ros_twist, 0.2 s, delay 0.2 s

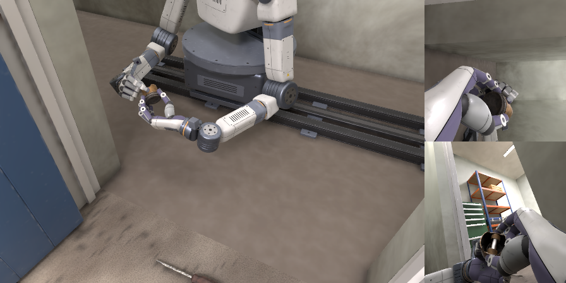R 448 118 232, -39 92 -8, 60 31 74, 19, tips 11 24 123, 15 72 125, 6 45 63, -10 43 56, -22 42 51. L 455 144 228, -8 -88 47, -90 26 34, 39, tips 16 -19 124, 23 -70 125, 4 -76 125, -13 -70 122, -28 -69 109. Base. Camera 744 891 746, -42 -61 -67, -82 57 1

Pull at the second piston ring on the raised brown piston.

right_twist: {linear: {x: 0.000, y: 0.000, z: 0.000}, angular: {x: 0.00, y: 0.00, z: 0.00}}
right_gripper: {position: 0.004}
right_thumb: {thumb_x: 0.000, thumb_y: 0.000, thumb_z: 0.000}
right_index: {index_x: 0.000, index_y: 0.000, index_z: 0.000}
right_middle: {middle_x: 0.000, middle_y: 0.000, middle_z: 0.000}
right_ring: {ring_x: 0.000, ring_y: 0.000, ring_z: 0.000}
right_little: {little_x: 0.000, little_y: 0.000, little_z: 0.000}
left_twist: {linear: {x: 0.000, y: 0.006, z: -0.005}, angular: {x: 0.00, y: 0.00, z: 0.00}}
left_gripper: {position: 0.024}
left_thumb: {thumb_x: 0.000, thumb_y: 0.000, thumb_z: 0.000}
left_index: {index_x: 0.000, index_y: 0.000, index_z: 0.000}
left_middle: {middle_x: 0.000, middle_y: 0.000, middle_z: 0.000}
left_ring: {ring_x: -0.001, ring_y: 0.005, ring_z: -0.004}
left_little: {little_x: 0.000, little_y: 0.000, little_z: 0.000}
cmd_vel: {linear: {x: 0.000, y: 0.000}, angular: {z: 0.00}}
